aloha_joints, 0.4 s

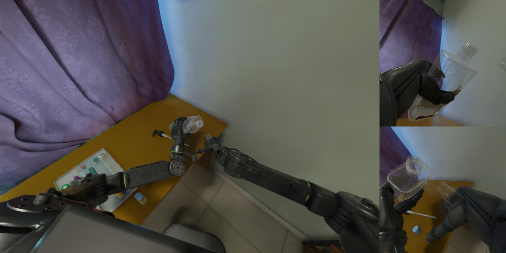R joints 47 34 -83 111 2 -43 133, 479 56 878, 10 83 -55, 98 -18 -10, 29, tips 13 -12 103, 17 31 56, 5 30 55, -9 27 50, -20 33 46. L joints 20 34 -62 99 95 71 -34, 540 137 926, 97 -21 -14, -23 -51 -83, 43, tips 14 -13 104, 17 -69 105, 3 -68 105, -11 -68 102, -22 -68 92. Torso joints 730. Base. Head 14 49. Camera 129 20 1398, 64 16 -75, 25 -97 0
[0.344, 0.587, -1.080, 1.728, 1.658, 1.235, -0.593, 0.53, 0.014, -0.013, 0.104, 0.017, -0.069, 0.105, 0.003, -0.068, 0.105, -0.011, -0.068, 0.102, -0.022, -0.068, 0.092, 0.824, 0.588, -1.440, 1.941, 0.040, -0.757, 2.317, 0.36, 0.013, -0.012, 0.103, 0.017, 0.031, 0.056, 0.005, 0.030, 0.055, -0.009, 0.027, 0.050, -0.020, 0.033, 0.046, 0.730, 0.000, 0.000, 0.000, 0.251, 0.849]

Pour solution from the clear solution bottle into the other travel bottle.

[0.334, 0.598, -1.053, 1.703, 1.470, 1.179, -0.689, 0.35, 0.014, -0.040, 0.097, 0.017, -0.056, 0.104, 0.004, -0.059, 0.103, -0.010, -0.065, 0.102, -0.022, -0.068, 0.092, 0.825, 0.588, -1.440, 1.942, 0.041, -0.758, 2.316, 0.42, 0.013, -0.012, 0.103, 0.017, 0.035, 0.051, 0.004, 0.035, 0.051, -0.010, 0.031, 0.043, -0.016, 0.033, 0.046, 0.730, 0.000, 0.000, 0.000, 0.248, 0.848]
